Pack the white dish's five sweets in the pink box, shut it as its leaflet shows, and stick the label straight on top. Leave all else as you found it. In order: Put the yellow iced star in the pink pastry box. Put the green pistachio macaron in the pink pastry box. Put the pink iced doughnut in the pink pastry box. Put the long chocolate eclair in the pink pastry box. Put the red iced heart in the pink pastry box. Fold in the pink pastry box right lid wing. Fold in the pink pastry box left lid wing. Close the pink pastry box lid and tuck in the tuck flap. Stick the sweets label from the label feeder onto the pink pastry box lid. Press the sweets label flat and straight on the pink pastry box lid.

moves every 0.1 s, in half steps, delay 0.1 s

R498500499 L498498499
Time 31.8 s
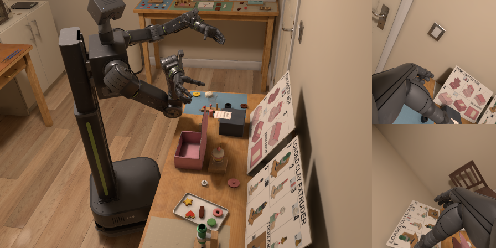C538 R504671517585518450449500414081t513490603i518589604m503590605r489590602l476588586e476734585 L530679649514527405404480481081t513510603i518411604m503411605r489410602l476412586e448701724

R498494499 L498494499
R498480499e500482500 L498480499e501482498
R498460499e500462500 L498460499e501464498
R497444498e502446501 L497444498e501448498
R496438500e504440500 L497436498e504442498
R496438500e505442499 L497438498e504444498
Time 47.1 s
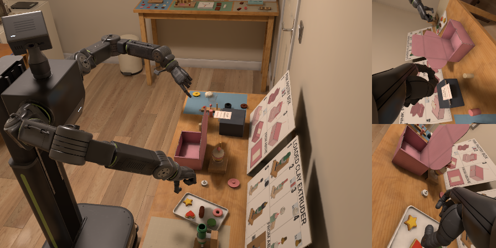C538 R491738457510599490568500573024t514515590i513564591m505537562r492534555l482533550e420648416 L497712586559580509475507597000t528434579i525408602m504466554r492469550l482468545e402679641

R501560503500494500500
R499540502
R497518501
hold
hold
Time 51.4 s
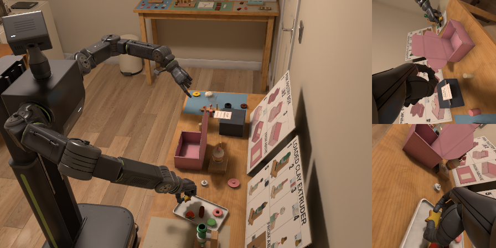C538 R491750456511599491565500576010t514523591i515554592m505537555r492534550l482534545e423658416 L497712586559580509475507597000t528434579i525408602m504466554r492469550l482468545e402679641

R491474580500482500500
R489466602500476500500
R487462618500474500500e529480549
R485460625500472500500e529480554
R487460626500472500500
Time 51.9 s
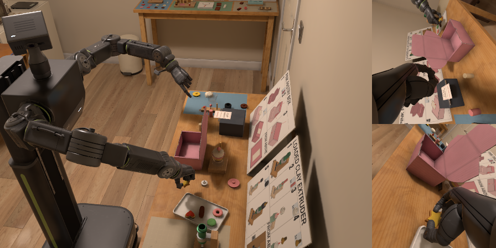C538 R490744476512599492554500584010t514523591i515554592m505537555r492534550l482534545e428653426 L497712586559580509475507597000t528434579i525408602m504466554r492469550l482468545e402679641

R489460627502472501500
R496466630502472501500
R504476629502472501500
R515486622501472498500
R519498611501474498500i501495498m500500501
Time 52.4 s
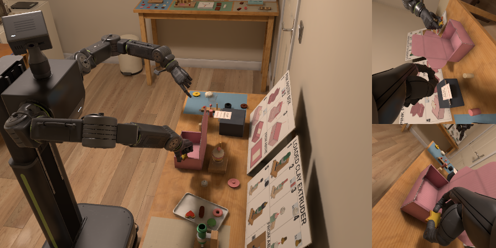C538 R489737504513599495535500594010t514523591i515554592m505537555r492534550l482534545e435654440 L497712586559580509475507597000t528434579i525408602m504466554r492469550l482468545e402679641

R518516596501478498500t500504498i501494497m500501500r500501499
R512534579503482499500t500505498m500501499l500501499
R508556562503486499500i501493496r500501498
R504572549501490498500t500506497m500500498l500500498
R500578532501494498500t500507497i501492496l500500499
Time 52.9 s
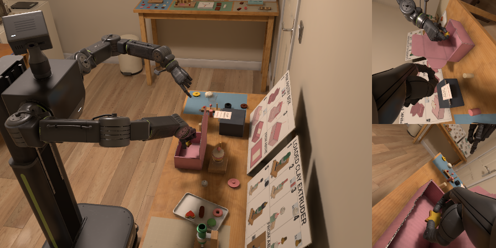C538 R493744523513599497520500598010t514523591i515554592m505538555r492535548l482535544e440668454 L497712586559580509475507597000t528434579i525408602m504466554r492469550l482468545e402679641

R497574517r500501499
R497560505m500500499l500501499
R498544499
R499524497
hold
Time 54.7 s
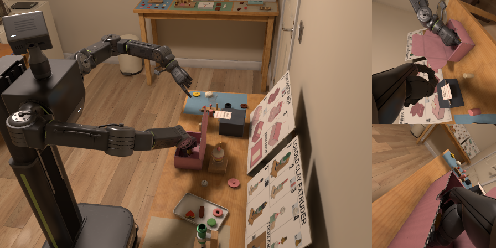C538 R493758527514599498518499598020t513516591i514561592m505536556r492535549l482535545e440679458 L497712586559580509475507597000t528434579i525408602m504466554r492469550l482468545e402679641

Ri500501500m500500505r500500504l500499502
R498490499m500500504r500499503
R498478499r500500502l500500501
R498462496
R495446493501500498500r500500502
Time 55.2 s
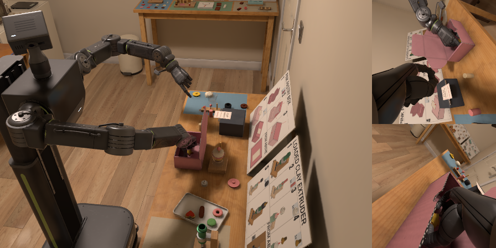C538 R493755527514599498518500598021t514516591i514562592m505536562r492534553l482533548e440676457 L497712586559580509475507597000t528434579i525408602m504466554r492469550l482468545e402679641

R492432482504504493500r500500502l501499502
R487422467509510484500
R482414448513516478500l500500501
R474406437516520472500l500500501
R472408428517522471500
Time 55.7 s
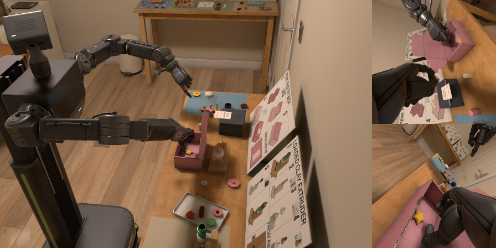C538 R491739519526596503525490596021t514516591i514562592m505536562r492534555l482533549e438654448 L497712586559580509475507597000t528434579i525408602m504466554r492469550l482468545e402679641

R473418422519522472500e457374482
R479438416516526477500e459424455
R484464408511532485500e465470429
R490486397506538494500e468496416
R492502389504542500500e469514410
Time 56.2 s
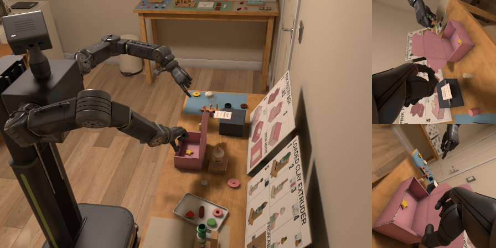C538 R488726501542591505542475587021t514516591i514562592m505536562r492534555l482533550e429637439 L497712586559580509475507597000t528434579i525408602m504466554r492469550l482468545e402679641

R496504384502542504500e465518413
R501500383500544507500e463512421
R508490382497544510500e460504433
R515482382496544511500e459498444
R518476381495544513500e457494450
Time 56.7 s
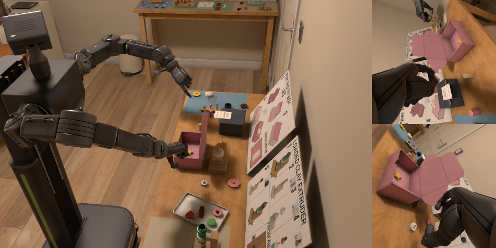C538 R489726476537592492569478569021t514516591i514562592m505536562r492534555l482533550e420639421 L497712586559580509475507597000t528434579i525408602m504466554r492469550l482468545e402679641

R518472381495544513500e460492458
R520474382495544513500e464494463
R522478386496546511500e475496476
R528490396496546511500e488506484
R533504408496546511500e504518493
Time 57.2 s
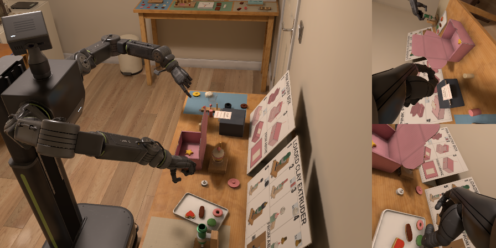C538 R494721450523595480590487542021t514516591i514562592m505536562r492534555l482533550e413639413 L497712586559580509475507597000t528434579i525408602m504466554r492469550l482468545e402679641

R538520423498544511500e516538496
R540536435503544511500e524554498
R546550448507544508500e535572504
R552566458508544507500e545586514
R555578469508544507500e549598524
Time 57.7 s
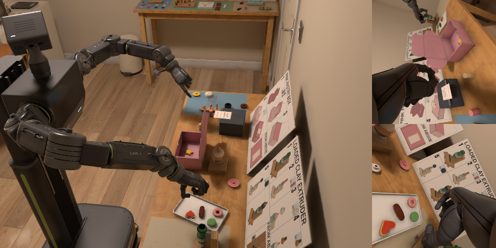C538 R502730437508597477599495510021t514516591i514562592m505536562r492534555l482533550e418650413 L497712586559580509475507597000t528434579i525408602m504466554r492469550l482468545e402679641

R555584477508544507500e550606534
R549578482506538506500e542594538
R539564488505530503500
R526544494504520500500
hold
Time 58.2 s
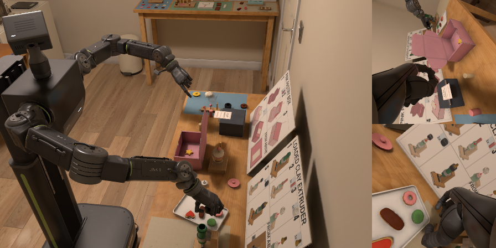C538 R512745433496598482599501484021t514516591i514562592m505536562r492534555l482533550e427668420 L497712586559580509475507597000t528434579i525408602m504466554r492469550l482468545e402679641

hold
R502500501499502497500
hold
hold
R499522497t500498500i500503500
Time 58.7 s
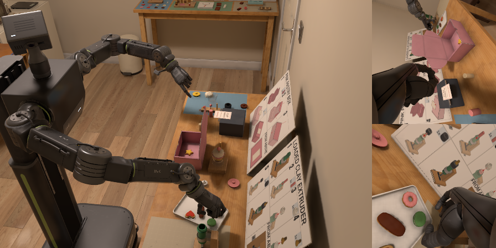C538 R513746433497598482598500482021t514516591i514562592m505536562r492534555l482533550e427669421 L497712586559580509475507597000t528434579i525408602m504466554r492469550l482468545e402679641

R499544497500500500500t499496500i499504500
R499556497
R498550499t500498500
R488538500i500501500
R480528502
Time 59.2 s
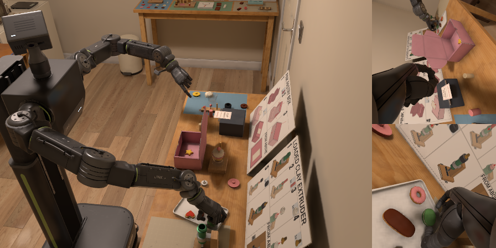C538 R513756433497598482598500482026t513512591i513566592m505536562r492534555l482533550e429675423 L497712586559580509475507597000t528434579i525408602m504466554r492469550l482468545e402679641

R480514502
hold
hold
hold
Rt500503500i500497500
Rt501505500i501495500
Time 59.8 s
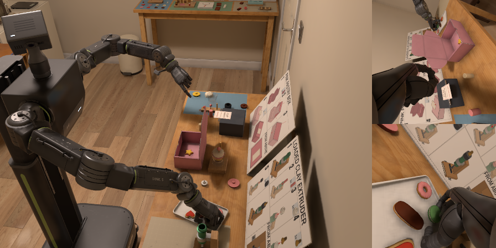C538 R511758433497598482598499482026t513513591i513567591m505536562r492534555l482533550e428676422 L497712586559580509475507597000t528434579i525408602m504466554r492469550l482468545e402679641

Rt500505500
Ri500495500
Ri500495501
hold
Rt501501500i501496501
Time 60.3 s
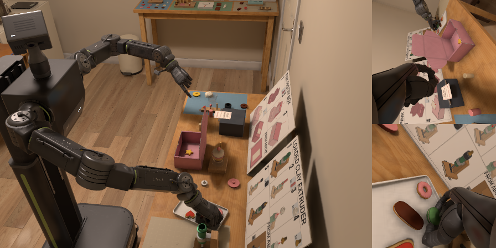C538 R511758433497598482598499482018t513517591i514560591m505536562r492534555l482533550e428676422 L497712586559580509475507597000t528434579i525408602m504466554r492469550l482468545e402679641

Rt500499500i500499500
Rt500502499i500497499m500500499r500500499l500500499
Rt500505498i501495498m500500497r500500497l500500498
Rl501500498
R498496499t500507499i501493499m500500497l501500498
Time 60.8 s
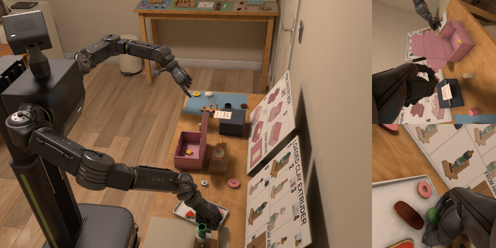C538 R511758433497598482598500482016t514519590i514559590m505536560r492534553l482533548e428676422 L497712586559580509475507597000t528434579i525408602m504466554r492469550l482468545e402679641

R498488499i501493499m500500497r500500498l501500498
R498478499t501505499i501494499r500500498
R497470498t500503499i500496499m500500497r500500498l500500498
R497462498t500502499i500497499r499500498
R497460498m500501498r499501498l500501499
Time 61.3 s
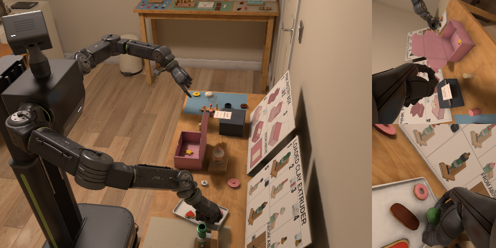C538 R511754433497598482598500482016t514519591i514559592m505536556r492534550l483533546e427673421 L497712586559580509475507597000t528434579i525408602m504466554r492469550l482468545e402679641

R497470501m500501500
Rr500501500l500501500
hold
hold
R489494519500494500500
R478488543500488500500
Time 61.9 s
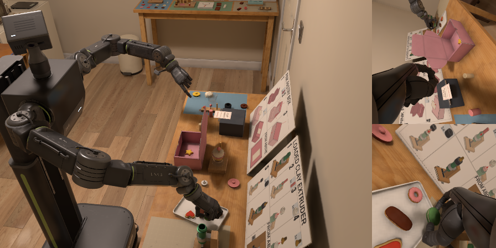C538 R511750433497598482598500482017t514519591i514559592m505537556r492535550l482534545e426671420 L497712586559580509475507597000t528434579i525408602m504466554r492469550l482468545e402679641

R462480573500480500500
R452474595500474500500e496474495 Le503502499
R445470611500468500500i501495498e500470500 Le504512498
R441468618500466500500t500503499i501494498r500500499l500500499e502474504
R440470620501466503500m500500499l500501499e507478511
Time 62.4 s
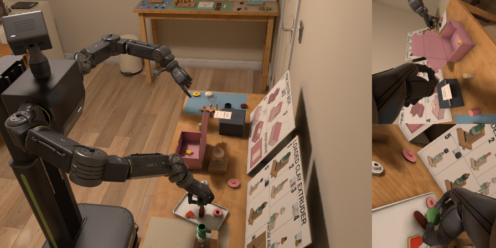C538 R502745451501598481600499500017t514519591i514559592m505537556r492535550l482534545e425666418 L497712586559580509475507597000t528434579i525408602m504466554r492469550l482468545e402679641

R440470620501466503500t500504499i501493498m500500498r500501498l500501498e512480519
R443470622501464503500t500505498i501493497e515476525
R447470624502464501500m500500498r500501498e521478535
R458476628502464501500i501493497
R475480631500464500500
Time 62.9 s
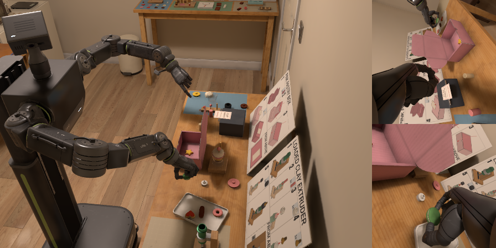C538 R491739478505598482597500525016t514519590i514558591m505537553r492536547l482535543e429661424 L497712586559580509475507597000t528434579i525408602m504466554r492469550l482468545e402680641

R494486633500464500500t500504499i501494498
R509492632502464501500i501495498e541500589
R518498621502468501500t500503499
R521502607503470499500
R517514582501476498500t500504499i501494498
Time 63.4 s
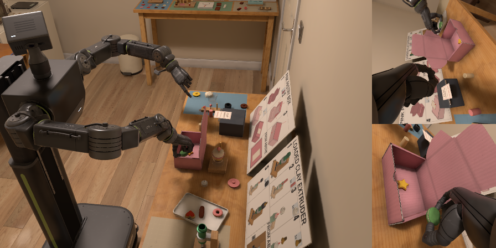C538 R491737506509598483587501549016t514519591i514558591m505537553r492536547l482535543e437662442 L497712586559580509475507597000t528434579i525408602m504466554r492469550l482468545e402679641

R514528556501478498500t500505498i501493497
R507554532501480498500e508554523 Le504504498
R502572513501482498500e503568511
R499580502501488498500i501493498
R498576499
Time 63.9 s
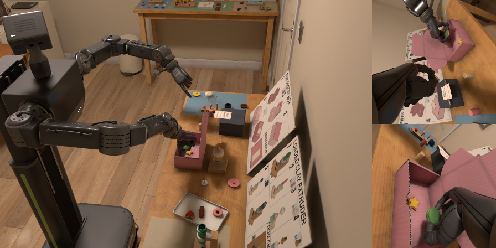C538 R494747516511598485578501562016t514519591i514558591m505537553r492536547l482535543e439672448 L497712586559580509475507597000t528434579i525408602m504466554r492469550l482468545e402679641

R497562498
R497546498
R498526496t500504499i501494498
Rt500502499i501496499
Rt500501499m500500501r500499501l500500501
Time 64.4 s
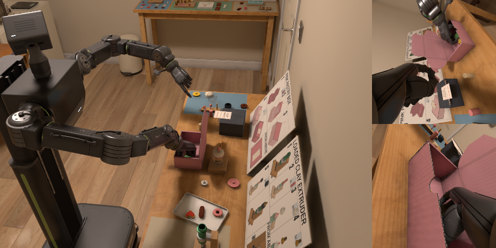C538 R494758516512598485577500564016t514519591i514558591m505537553r492536547l482535543e438679449 L497712586559580509475507597000t528434579i525408602m504466554r492469550l482468545e402679641

Rm500500502r500499502
Ri500496499
Rm500500502l501499501
hold
hold
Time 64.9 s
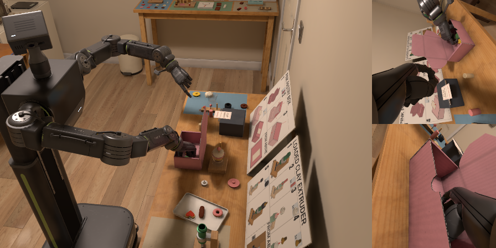C538 R494758516512598485577500564017t514519590i514559591m505537556r492535549l482534545e438679449 L497712586559580509475507597000t528434579i525408602m504466554r492469550l482468545e402679641

R499498497
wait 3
Rt500501500i501497499r500500501
Ri500499500r500500501
Rt500499500i500501500r500500499
Rr500500499
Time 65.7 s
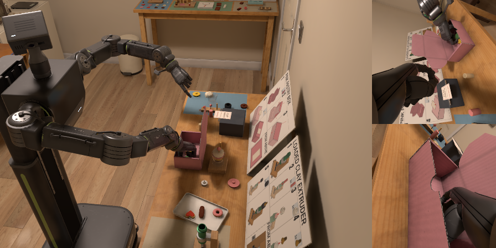C538 R494758516512598485577500564018t514518591i514560592m505537556r492535550l482534545e438679449 L497712586559580509475507597000t528434579i525408602m504466554r492469550l482468545e402679641

Rt500498500i500502500
Rt500497500i500502500
Rt499494500i499506500m500500501r500500501l500500501
Rt499496500m500499504l500499502
Ri499505500m500500505r500500502l500498502
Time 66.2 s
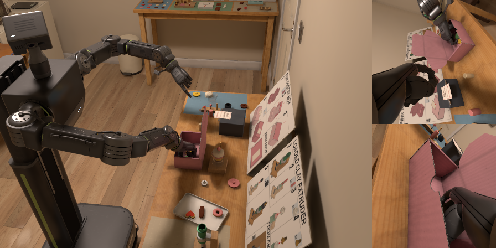C538 R494758516512598485577500564026t513513591i513565592m505537557r492535550l482534545e438679449 L497712586559580509475507597000t528434579i525408602m504466554r492469550l482468545e402679641

Ri500502500m500500504l500499502
R497496498t500501500i500500499m500500503r500500502
R497486498i500499500l500500501
R497470498r500500502l500500501
R498446499l500500501
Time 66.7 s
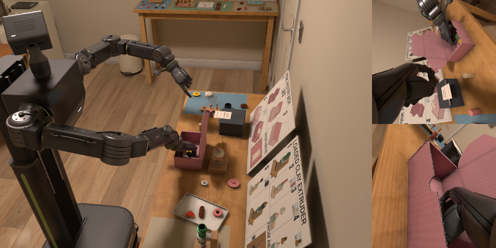C538 R494756516512598485577500563025t513513591i513566591m505537562r492535552l482532548e438678448 L497712586559580509475507597000t528434579i525408602m504466554r492469550l482468545e402679641

R498426499498500499500r500500502l501500501e502448489
R498416496497500498500l501500501e502440492
R494422490495502497500l500500501e499442490
R492440474495502497500r500499501
R488462456493504496500l500500501
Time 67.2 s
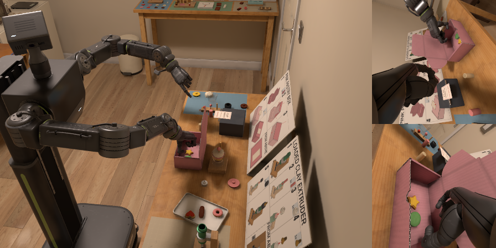C538 R493741514514597483578500563025t513514591i513566591m505537562r492535554l482532549e438667445 L497712586559580509475507597000t528434579i525408602m504466554r492469550l482468545e402679641

R483480430493504496500
R479492405491504495500r500500501
R474498385490504494500e464484414
R471500375488504493500e458482413
R472500368488506493500e452488412
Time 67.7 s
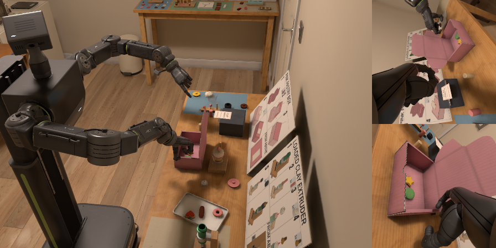C538 R489738494518595476579500561025t513514591i513566591m505537562r492534556l482532550e432663430 L497712586559580509475507597000t528434579i525408602m504466554r492469550l482468545e402680641

R480502366488506493500e446490413
R497506366488506493500e450496427
R517510371487506490500e459498446
R541512381487506490500
R564516394486506492500
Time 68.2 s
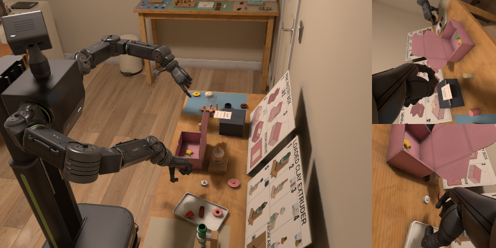C538 R491740466523592467582500557025t513514591i513566591m505537562r492534556l482532550e422662414 L497712586559580509475507597000t528434579i525408602m504466554r492469550l482468545e402679641

R585518406486506492500
R597522417486506492500e520536521
R601522425489506491500
R599520433489504491500
R580514445492504491500
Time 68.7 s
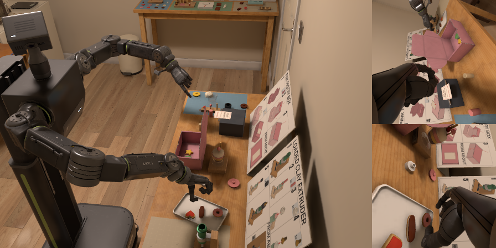C538 R511745447526587458584501554025t513514591i513566591m505537562r492534556l482532550e426668418 L497712586559580509475507597000t528434579i525408602m504466554r492469550l482468545e402680641

R560510461493502492500
R534506478496502495500
R515502490
hold
hold
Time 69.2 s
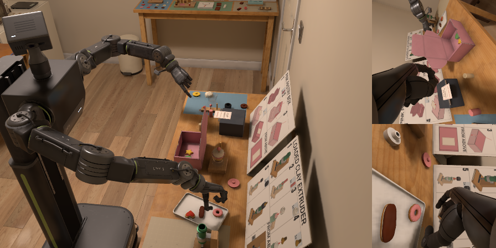C538 R520746442528585455585500553025t513514591i513566591m505537562r492534556l482532550e428671423 L497712586559580509475507597000t528434579i525408602m504466554r492469550l482468545e402679641

hold
hold
hold
R497500501
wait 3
Re496516495
Re492528491
Re487542486
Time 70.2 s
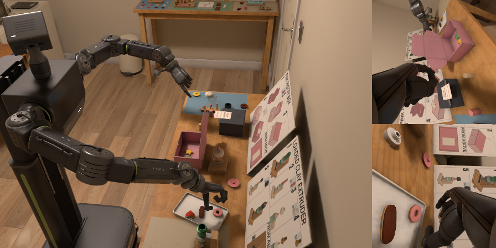C538 R520746442528585455585500552025t513514591i513566591m505537562r492534556l482532550e428671423 L497712586559580509475507597000t528434579i525408602m504466554r492469550l482468545e402680641

Re485548487
Re484554488
Re486548492
hold
hold
